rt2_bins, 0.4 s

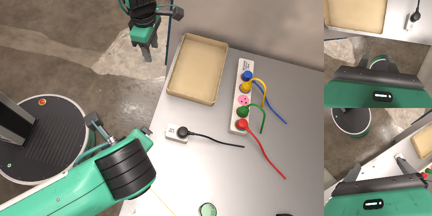R 673 -129 240, -19 29 -94, 43 88 19, 110. L 648 197 207, 16 -3 -99, -9 -100 1, 48. Camera 764 -237 779, -6 41 -91, 97 24 4

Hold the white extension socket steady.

0 149 138 100 153 159 85 0 150 94 119 127 111 119 143
